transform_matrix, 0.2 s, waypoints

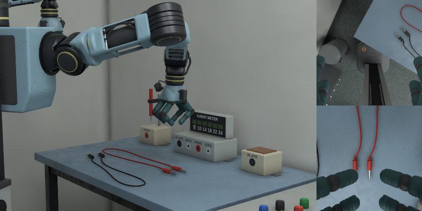R 352 -412 139, 3 7 -100, 87 -48 -1, 23, tips 19 -19 109, 19 19 109, -19 19 109, -19 -19 109. L 403 59 349, 0 0 -100, 1 -100 0, 112, tips 19 66 131, 19 -66 131, -19 -66 131, -19 66 131. Base. Camera -1164 -966 435, 92 36 -14, 37 -93 0
right matrix: 0.484 0.875 0.032 0.352 0.872 -0.485 0.068 -0.412 0.074 -0.005 -0.997 0.139; gripper: 0.023; thumb: 0.019 -0.019 0.109; index: 0.019 0.019 0.109; middle: -0.019 0.019 0.109; ring: -0.019 -0.019 0.109
left matrix: 1.000 0.009 -0.002 0.403 0.009 -1.000 0.000 0.059 -0.002 -0.001 -1.000 0.349; gripper: 0.112; thumb: 0.019 0.066 0.131; index: 0.019 -0.066 0.131; middle: -0.019 -0.066 0.131; ring: -0.019 0.066 0.131
base: 0.000 0.000 0.000

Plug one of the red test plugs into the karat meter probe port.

right matrix: 0.484 0.874 0.033 0.352 0.872 -0.485 0.068 -0.412 0.075 -0.005 -0.997 0.057; thumb: 0.019 -0.020 0.109; index: 0.019 0.020 0.109; middle: -0.019 0.020 0.109; ring: -0.019 -0.020 0.109
left matrix: 1.000 0.000 -0.002 0.404 0.000 -1.000 0.002 0.058 -0.002 -0.002 -1.000 0.349
